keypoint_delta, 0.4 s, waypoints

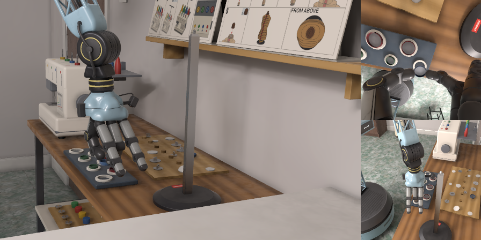R -170 356 1156, 6 100 0, 61 -4 -79, 23, tips 0 -26 158, 30 120 161, 0 20 160, -30 120 161. Camera 418, 1 21 98, 100 -4 0

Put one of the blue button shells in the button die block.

R498500496507500488489501512t500501499i500500500m500497499r500500500
